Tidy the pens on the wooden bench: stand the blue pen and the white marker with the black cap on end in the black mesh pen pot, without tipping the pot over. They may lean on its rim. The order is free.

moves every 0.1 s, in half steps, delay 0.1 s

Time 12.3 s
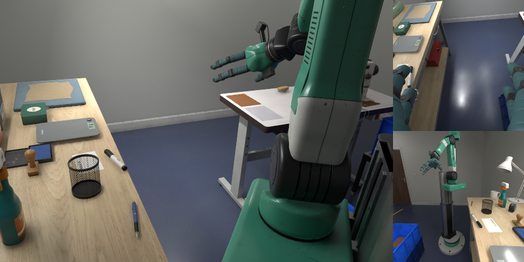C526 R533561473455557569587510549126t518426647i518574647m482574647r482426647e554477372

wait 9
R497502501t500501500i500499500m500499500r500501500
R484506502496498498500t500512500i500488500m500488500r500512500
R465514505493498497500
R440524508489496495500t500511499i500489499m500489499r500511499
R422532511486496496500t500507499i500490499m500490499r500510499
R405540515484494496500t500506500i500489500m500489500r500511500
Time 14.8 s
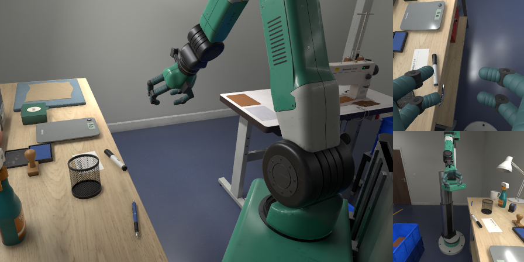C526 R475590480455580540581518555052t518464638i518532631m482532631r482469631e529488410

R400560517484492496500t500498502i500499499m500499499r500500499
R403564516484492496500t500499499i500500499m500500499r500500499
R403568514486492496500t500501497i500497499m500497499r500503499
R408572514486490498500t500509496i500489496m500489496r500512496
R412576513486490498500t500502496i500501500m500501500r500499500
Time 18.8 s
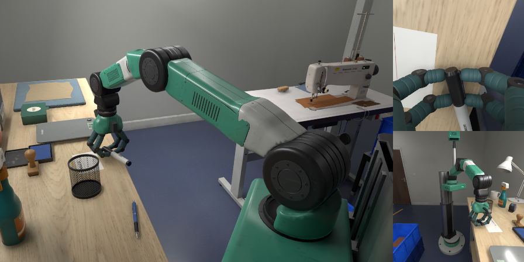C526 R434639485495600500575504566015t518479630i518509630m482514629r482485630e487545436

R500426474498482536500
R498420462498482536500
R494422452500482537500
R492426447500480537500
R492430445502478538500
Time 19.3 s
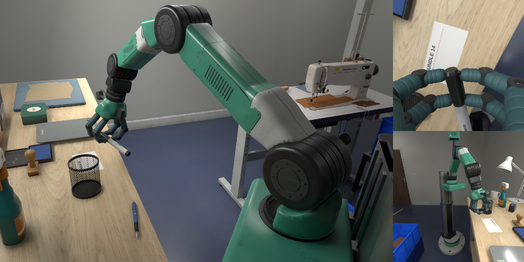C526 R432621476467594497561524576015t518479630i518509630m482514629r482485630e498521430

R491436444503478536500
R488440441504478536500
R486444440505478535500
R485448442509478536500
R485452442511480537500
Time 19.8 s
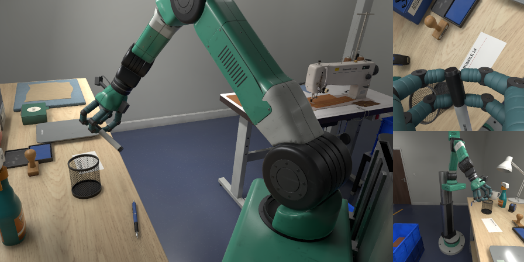C526 R429605463442581492537536586015t518479630i518509630m482514629r482485630e506507423

R485456442513480538500
R485460442513482536500
R482464443516484535500
R482466443518486535500
R482470445520490534500m500491496
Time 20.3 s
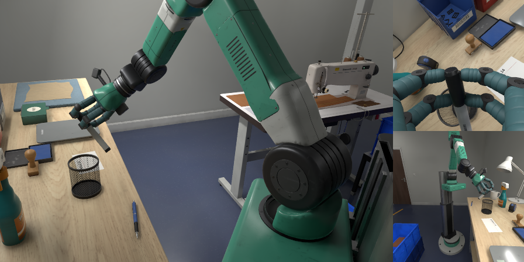C526 R424595448422562490514533593015t518479630i518509630m482514629r482485630e509501417

R484474446522492535500
R482480445525496534500
R483484447527498535500
R484488450527502533500
R485494457528506531500
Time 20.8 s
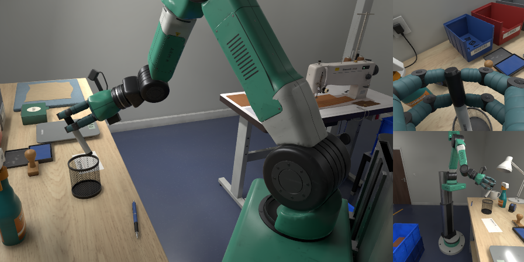C526 R420589435408539496502516599015t518479630i518509630m482514629r482485630e506500412

R490500466525510528500
R493502475519510521500
R495502485512508514500
R499500493506504507500
hold
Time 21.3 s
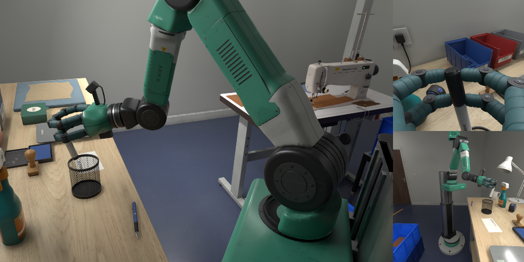C526 R418588429403521507508500600015t518479630i518509630m482514629r482485630e499503409

hold
hold
R507496514
R516494528499500497500
R527494546500500496500t500508496m500492497
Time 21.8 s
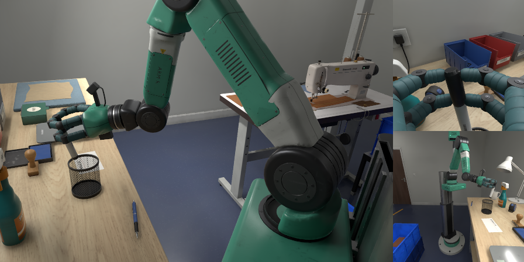C526 R419588431403521508508500600015t518479630i518509630m482514629r482485630e500503411

R532502552500500494500
R531522550499500493500
R526546541499500493500
R516568524499500493500
R508578508500500494500
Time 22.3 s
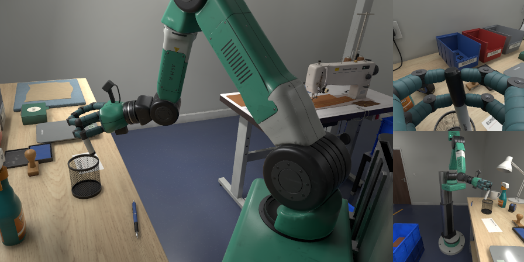C526 R426595441404526507508500600014t518479630i518509630m482514629r482485629e503507419

R503578497500500494500
R502568494
R502556494
R500544496
R499532497
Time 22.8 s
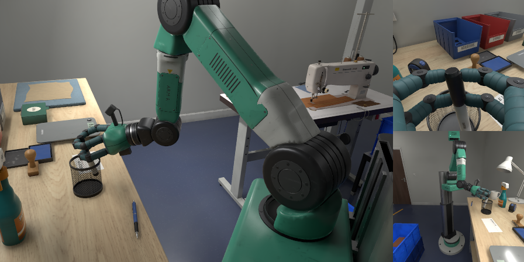C526 R426610441405529507508500600012t518480629i518508629m482514629r482485630e496518426

R499522497
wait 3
Rt500505498i500491495m500494498r500508496
Rt500502499i500497498m500498499r500503498
Rt500499500i500501500m500501500r500499500
Rt500497500i500503500m500503500r500497500
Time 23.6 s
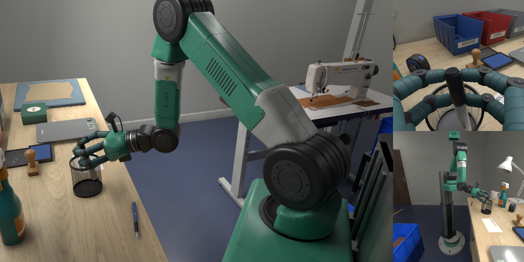C526 R426613440405529508508500600014t518479629i518509630m482515629r482484630e495520427

Rt500495501i500504500m500505500r500495500
Ri500513500m500506501r500494500
Rt500499501m500505501
Rt500502501i500508501
Rt500503500r500499500
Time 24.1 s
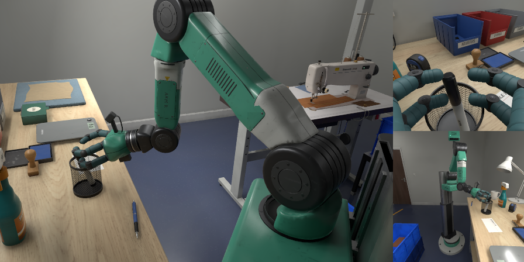C526 R426613440405529508508500600030t518476630i518521630m482521630r482478630e495520427

hold
hold
hold
R502494501t500495501i500505500m500505501r500495501
R504486502499500497500
R508476501495500496500t500496500m500505500r500496500
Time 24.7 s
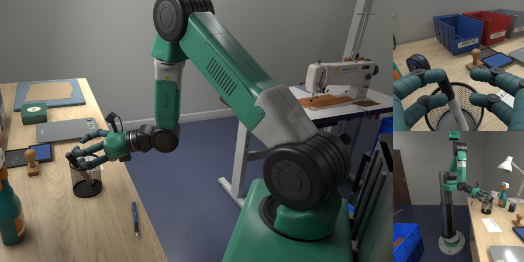C526 R426612440405529508508500600032t518475631i518524631m482523631r482476631e496519426

R511468500492500492500
R517458501486500488500
R522450498479500483500
R530450495472500478500
R536454491469500474500
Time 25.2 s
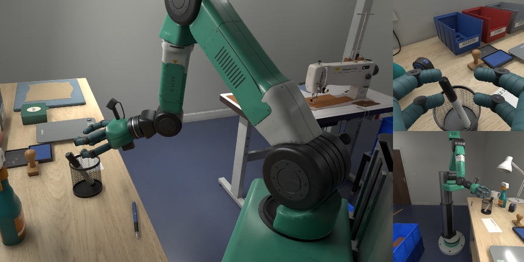C526 R430603440408538504508510599038t518473630i518527631m482527630r482473630e505506420

R542466487468502472500
R548476483468502472500
R550490478468504472500
R550502478468506472500
R547514476467508471500
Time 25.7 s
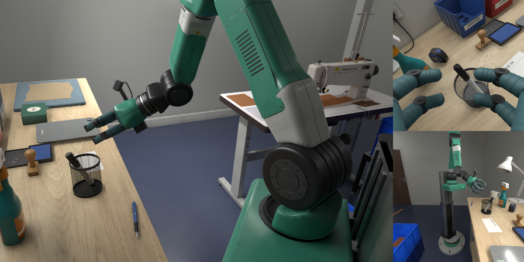C526 R441598436419558493515533593038t518473630i518527631m482527630r482473630e517495413

R545522475468510472500
R542528476468510472500
R540530476469512470500
R538534477469512470500
R535538478471514471500
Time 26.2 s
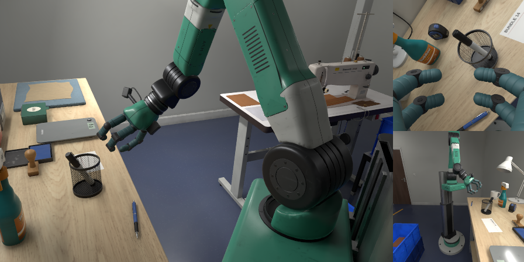C526 R452604430433572482533550580038t518473630i518527631m482527630r482473630e518493412

R534542480473516471500
R532542481475518470500
R530544480475520470500
R527548481475522470500
R524550484477524473500
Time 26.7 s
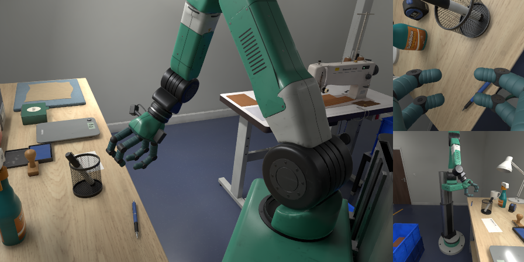C526 R461614425448582474556555562038t518473630i518527631m482527630r482473630e515497415

R521552485479526472500
R519554486481528473500
R515554489483530473500
R511548494486532477500
R506540496488532478500
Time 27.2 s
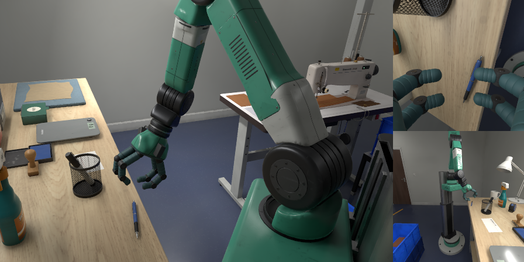C526 R466627421461587470579548537038t518473630i518527631m482527630r482473630e509503420

R504530495491528481500
R502522496495522487500
R500512500
R500504500499504497500
hold
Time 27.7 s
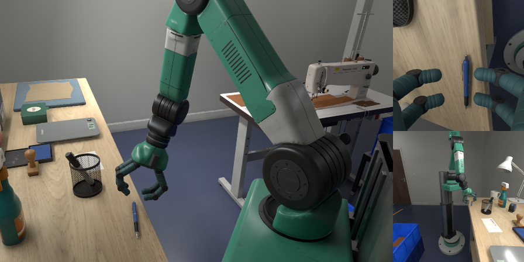C526 R467633421466590472589540519038t518473630i518527631m482527630r482473630e505506420

hold
hold
R498510499508500492500t500506500i500495500m500495500r500505500
R499520497514500482500
R496530494521500474500i500495500
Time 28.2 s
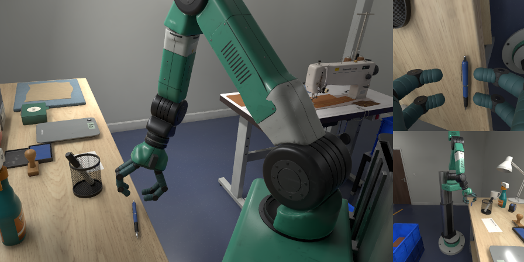C526 R467635421471592475592535520031t518477630i518524631m482524630r482476630e503506419

R495534496523500471500t500503500i500495500m500495500r500505500
R497530497524500473500i500495500m500495500r500505500
R496524498521502476500t500497500i500495500m500495500r500505500
R497518497519502480500t500496500i500495500m500495500r500505500
R496516498517502479500i500495500m500495500r500505500
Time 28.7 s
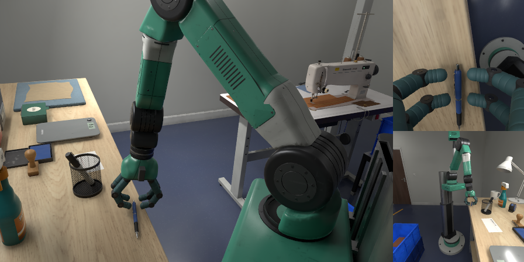C526 R467642420491599492596511524024t518477630i518517631m482518630r482483630e494508411

R498516499517500481500i500495500m500495500r500505500
R500512500510500487500i500495500m500495500r500505500
R500508500505500493500i500495500m500495500r500505500
Ri500495500m500495500r500505500
Rt500504500i500499500m500499500r500501500
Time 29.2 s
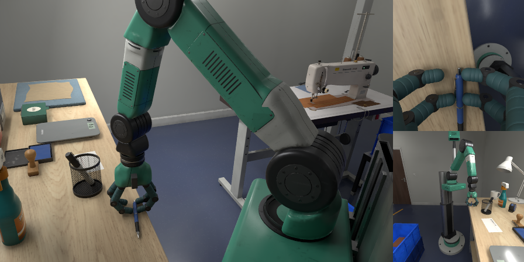C526 R466644420500600500597500524019t518476630i518511631m482512631r482488631e489511407

Rt500507499i500496498m500496498r500504498
Rt500509497i500493495m500492495r500509495
Rt500509496i500489492m500488493r500513492
Ri500490493
Rt500503499
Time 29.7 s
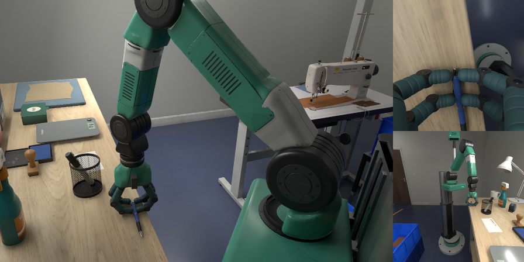C526 R466644420500600500597500524005t518486627i518507629m482511630r482488629e489511407

Rr500512494
Ri500493495
R500498500
R500488500
R499474502500496504500
R497460501501488509500m500489493r500511495
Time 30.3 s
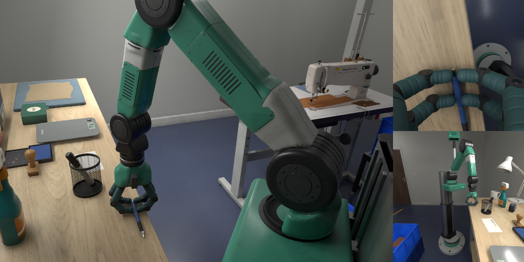C526 R466643420500600499597500524004t518486628i518506629m482511630r482489629e491509407

R495446502501480513500
R491434505501472518500
R486426507502466522500
R479418509503464523500
R473418508505464524500
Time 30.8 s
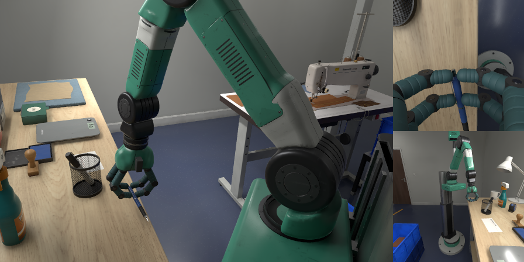C526 R464628421486599499589513544004t518486628i518506629m482511630r482489629e503497403

R468420510505464526500
R467426512506464526500
R464430513507466529500
R463436511507468529500
R460440512509468530500
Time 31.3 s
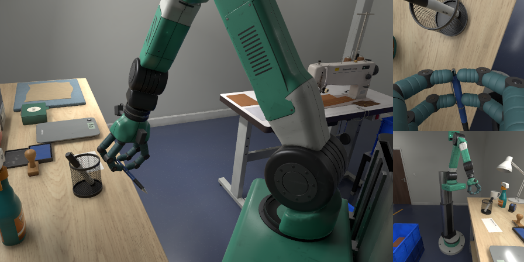C526 R456610424466594498569527568004t518486628i518506629m482511630r482489629e514490399

R460444514511468531500
R462450513513470531500
R464456509513472531500
R464460509513474531500t500502499m500488492
R462464508514476534500
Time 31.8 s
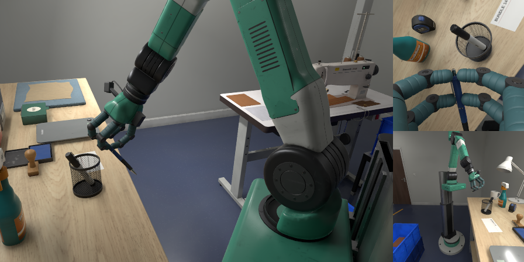C526 R446597426444583495542534584004t518486628i518506629m482511630r482489629e519488399

R462466508513476536500
R465472507515478537500
R465474505517478537500
R467478506518482535500i500494496
R468480504517482537500
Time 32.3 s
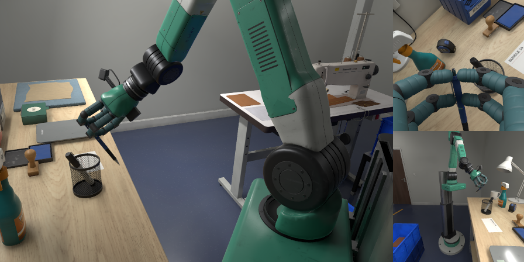C526 R437589428424564492516531594004t518486628i518506629m482511630r482489629e518489403

R471484503517484537500
R471488501519486538500r500511496
R472488499521488539500
R473490497521490539500
R477494497519490538500r500511495
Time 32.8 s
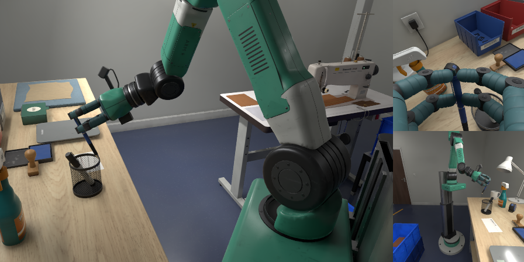C526 R429585428409539490497518598004t518486628i518506629m482511630r482488630e512495410

R483498495519492538500
R487500495518494535500
R489502495515496528500
R493502497509496519500
hold
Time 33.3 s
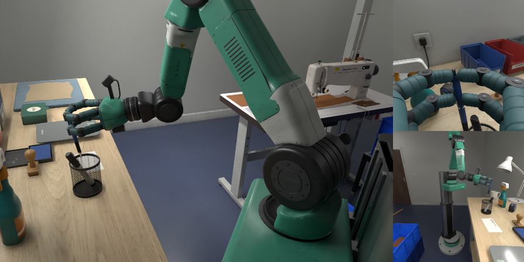C526 R425584427402515489489501599004t518486628i518506629m482511630r482488630e505504417

hold
hold
R506512502
R510528506
R511548509
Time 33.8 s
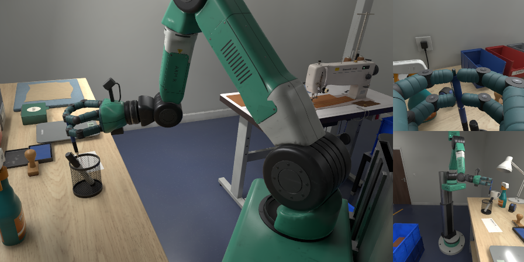C526 R425585427401512488488500599004t518486628i518506629m482511630r482488630e504506419

R509560510
R504570510t500502498
R504574512
R502572512
R502564510i500494497
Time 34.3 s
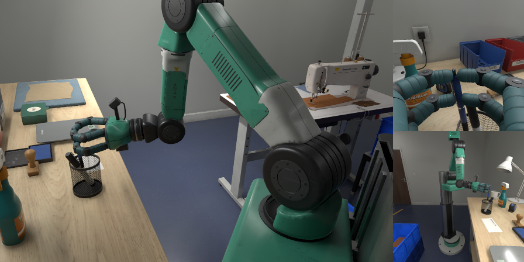C526 R427600430402512488488500599004t518487627i518506629m482511630r482489630e498520429

R501554507
R502542505
R500530504m500488491
R501520503
R499510502
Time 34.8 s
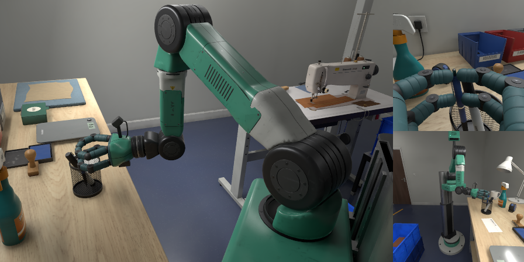C526 R427611431401512488488500599003t518487627i518506629m482511630r482488630e495529433

R500504500
hold
Rt500501499
hold
Rt500501500i500497498m500493496r500506498
R500498500t500501500i500500501m500499500r500501500
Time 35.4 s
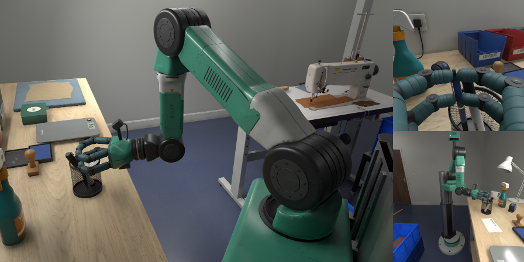C526 R427612432401512488488500599004t518486627i518506629m482511630r482488630e494529433

R502496501t500498500i500502500m500502500r500498500
Rt500496500i500505500m500504500r500496500
R502496501t500490502i500517500m500512500r500489500
Rt500484503i500523501m500520500r500481500
R501494498t500487503m500516500r500485500
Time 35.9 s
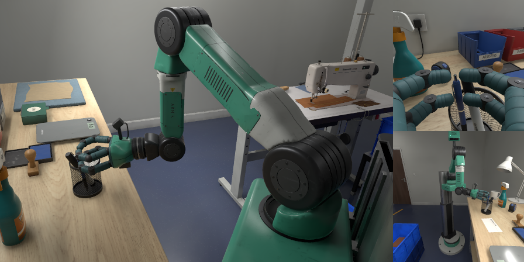C526 R427611432401512488488500599019t518480628i518515629m482518631r482482630e495528433

R503488497t500492502
R508476497502500496500r500497500
R512464498502500490500t500499501i500502500
R514450497503500482500
R519438497503500473500t500500499
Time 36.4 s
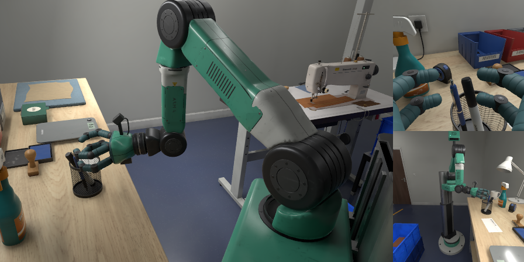C526 R429606431402516488488500599046t518469631i518530630m482531631r482469630e499519429

R522428498503500467500t500500499
R528426501505500463500
R531426504506500459500
R533430505504500458500
R531434509505500457500
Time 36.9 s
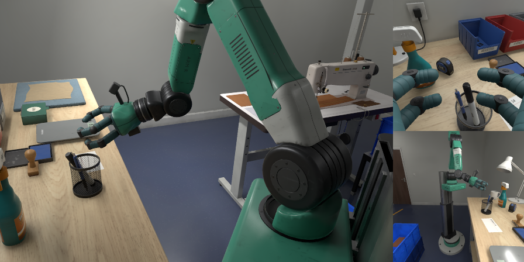C526 R435590431411544489488500599046t518469631i518531630m482531630r482469630e516493411

R528446510505500457500
R522458509505500461500
R517470507504500469500
R510482506502500479500
hold
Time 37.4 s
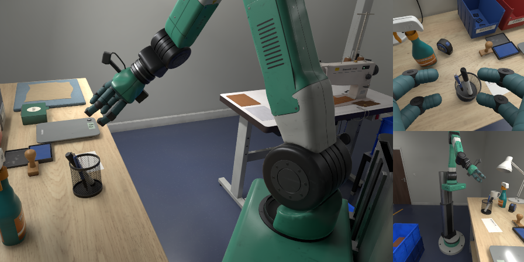C526 R442580433428569491488500599046t518469631i518531630m482531630r482469630e526485398

hold
hold
hold
hold
hold
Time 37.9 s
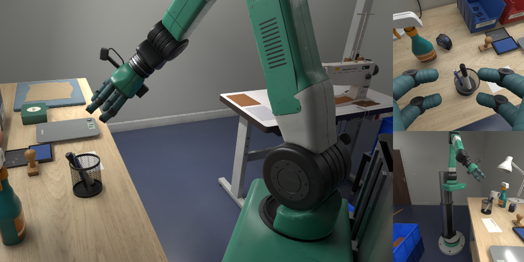C526 R442579434430571491488500599046t518469631i518531630m482531630r482469630e526485398

hold
hold
hold
hold
hold
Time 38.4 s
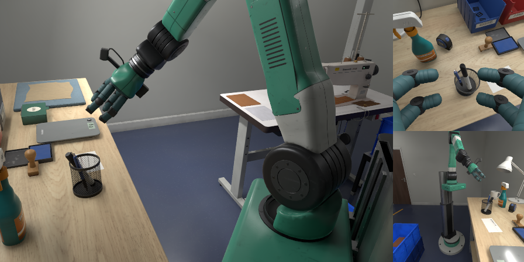C526 R442579433430571491488500599046t518469631i518531630m482531630r482469630e526485398

done
